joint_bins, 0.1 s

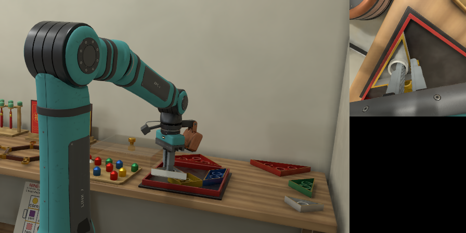R joints -9 -9 119 0 69 35, 539 73 61, 0 0 -100, 44 90 0, 13. Camera -536 -620 468, 83 53 -18, 54 -84 7

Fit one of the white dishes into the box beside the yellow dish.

128 128 128 128 128 128 20
